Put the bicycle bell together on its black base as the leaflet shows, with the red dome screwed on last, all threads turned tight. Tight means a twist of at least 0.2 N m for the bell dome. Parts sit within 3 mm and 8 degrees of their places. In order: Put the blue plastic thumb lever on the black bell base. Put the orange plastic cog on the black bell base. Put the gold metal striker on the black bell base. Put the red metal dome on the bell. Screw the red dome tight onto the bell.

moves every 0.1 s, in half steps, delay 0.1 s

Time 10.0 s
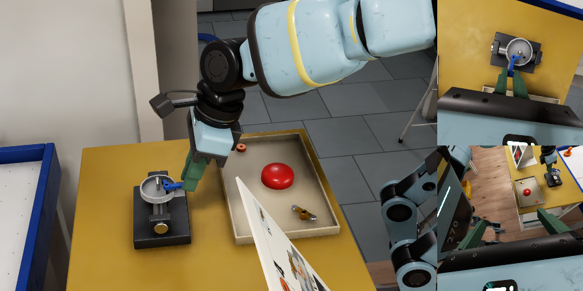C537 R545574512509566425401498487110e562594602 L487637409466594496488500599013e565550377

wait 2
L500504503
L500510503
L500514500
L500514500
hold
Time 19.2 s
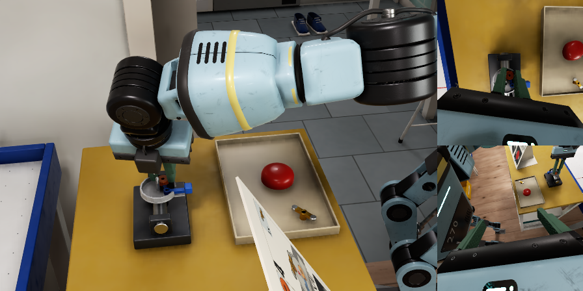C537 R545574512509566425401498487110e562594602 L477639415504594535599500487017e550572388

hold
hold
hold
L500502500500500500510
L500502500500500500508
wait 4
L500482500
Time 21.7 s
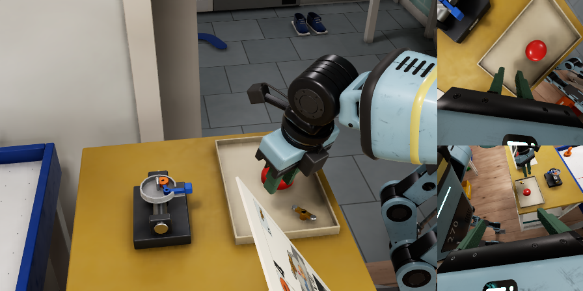C537 R545574512509566425401498487110e562594602 L524639409479595524577500564025e599576352

L538530494501480499500
L518528499500490497500
L506520500
hold
L501502499500500500500
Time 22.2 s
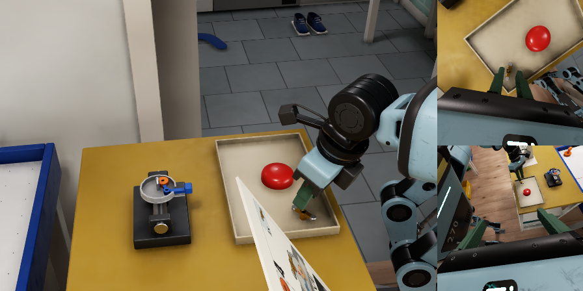C537 R545574512509566425401498487110e562594602 L533646408475595521565500576025e609585351

hold
L500500500
hold
hold
hold
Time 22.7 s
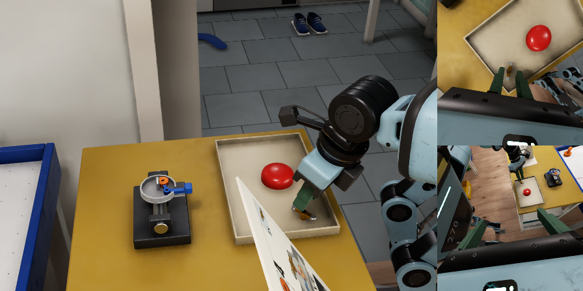C537 R545574512509566425401498487110e562594602 L533646408475595521565500576025e609585351

L497516503
L496530504
L496534501
L499528501
L500516500
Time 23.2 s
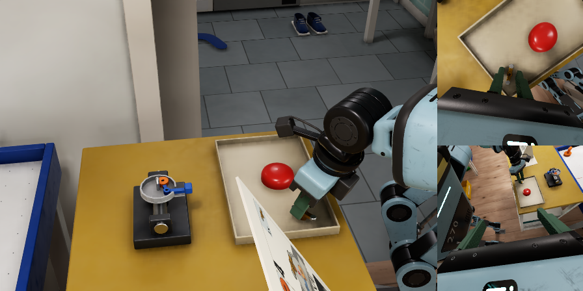C537 R545574512509566425401498487110e562594602 L533652409476595521565500576025e606583351

hold
L500500500
L500500500500500500496
hold
L500500500500500500496
L500500500500500500496
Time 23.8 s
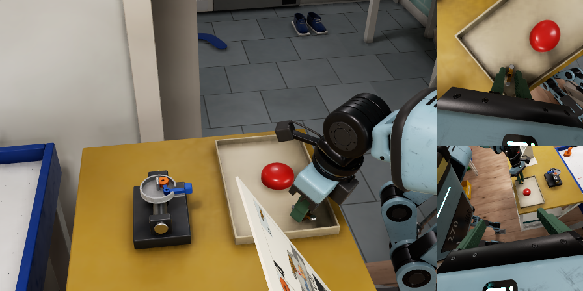C537 R545574512509566425401498487110e562594602 L533653409476595521565500576021e606583351

hold
L500500500500500500496
hold
L500500500500500500496
hold
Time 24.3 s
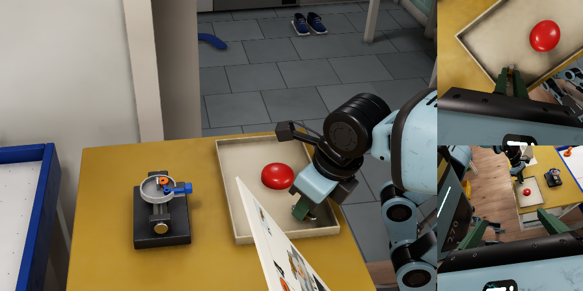C537 R545574512509566425401498487110e562594602 L533653409476595521565500576013e606583351

L500500500500500500497
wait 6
L499500501
hold
hold
hold
L500480500
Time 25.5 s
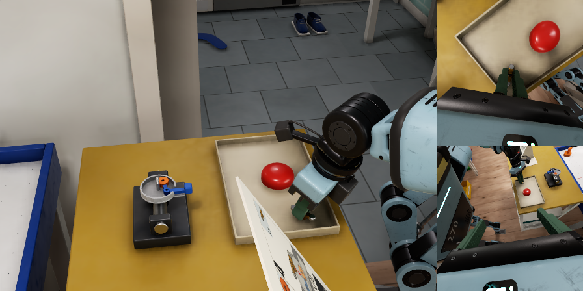C537 R545574512509566425401498487110e562594602 L532653409476595521565500576011e605583351

L494462500500502500500
L472450502500512500500
L442448503500522500500
L419452505499528499500e423438518
L409460503499532499500e411440529
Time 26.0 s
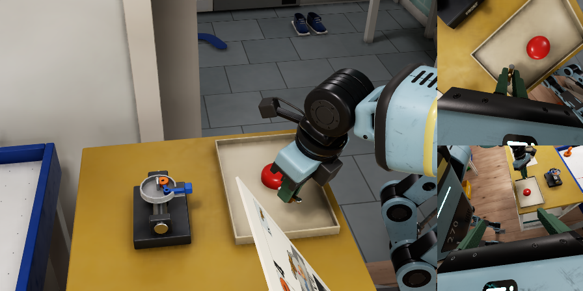C537 R546574512509566425401498487110e562594602 L524642409478595524573500568011e601578352

L405466501499534499500e410448538
L404466503500534500500
L404470503500536500500
L401466503500536503500
L402468501500534503500
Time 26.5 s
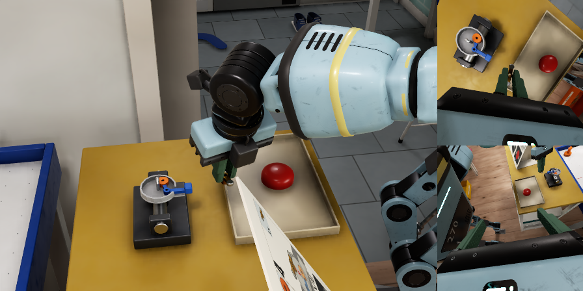C537 R545574512509566425401498487110e562594602 L498633410488595529591499541011e577564363

L405470501501534501500
L415480500501532501500
L429492501501526501500
L455508499501516501500
L479518498
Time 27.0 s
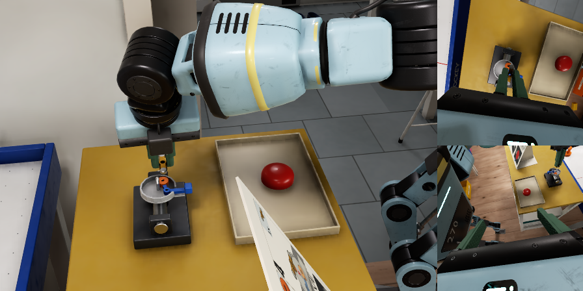C537 R545574512509566425401498487110e561594602 L476628412496594533599499514011e556564382

L494514497
L499504499499500501500
L500502500
hold
hold
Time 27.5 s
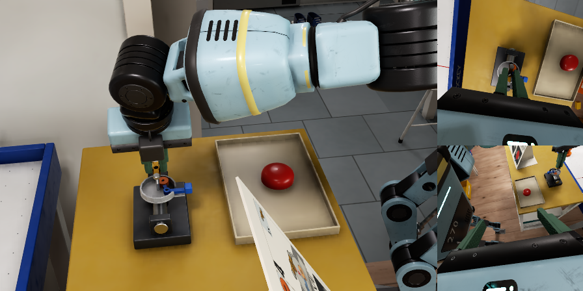C537 R545574512509566425401498487110e562594602 L475631411496595532599500513011e553566385

hold
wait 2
L499504499
L500508497
L501514499
L500516500
